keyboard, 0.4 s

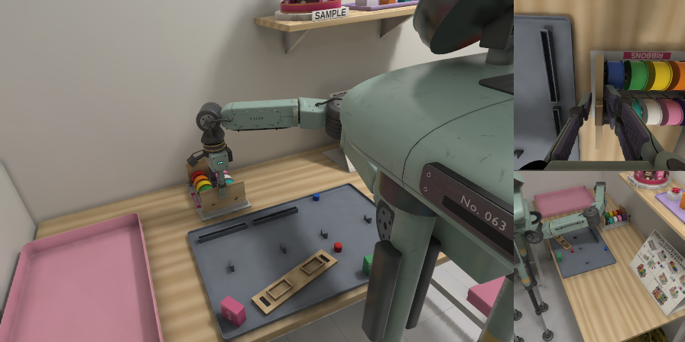R -155 581 876, 0 100 0, -39 0 92, 25. Base. Camera 668, -4 51 86, 100 7 0

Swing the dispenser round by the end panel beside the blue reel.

> r25 s1 x1
